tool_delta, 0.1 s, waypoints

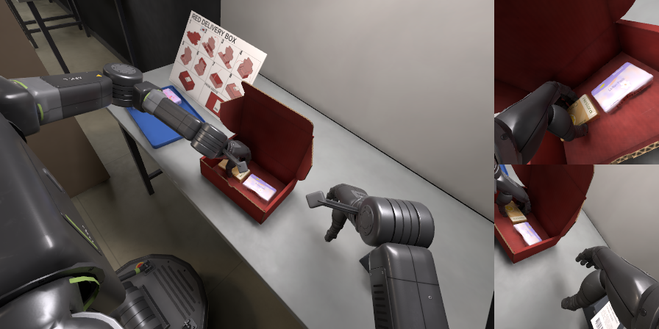R 248 472 239, 0 100 0, 28 0 96, 84, tips 15 -3 124, 21 96 125, 4 96 125, -12 96 121, -28 97 106. L 35 614 468, 0 100 0, -68 0 -73, 47, tips 16 -16 124, 21 -79 125, 4 -78 125, -12 -73 122, -27 -75 109. Base. Camera 635, 9 78 62, 99 -11 0

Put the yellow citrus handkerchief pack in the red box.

R500500500500500499499t500501500i500499500m500499500r500500500l500500500 L500500501500500499499t500498500i500501500m500500500r500501500l500500500 B500500500
